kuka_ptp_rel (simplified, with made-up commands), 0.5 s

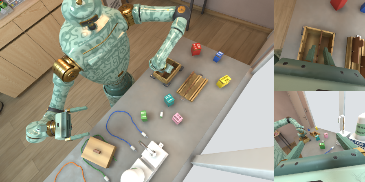R joints -2 43 55 127 -85 93 -61, 374 -350 299, 57 81 -14, 81 -58 -3, 110. L joints 106 32 -113 119 -145 129 131, 413 227 60, 1 54 -84, 100 -2 0, 28. Torso joints 250. Base. Camera 723 -246 870, -40 23 -89, 74 65 -17

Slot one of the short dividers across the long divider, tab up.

R: PTP_REL {A1 0.02, A2 0.02, A3 -0.05, A4 0.00, A5 -0.01, A6 -0.04, A7 0.03}
L: PTP_REL {A1 11.20, A2 -4.07, A3 -4.07, A4 5.61, A5 -6.00, A6 -7.55, A7 -16.56}
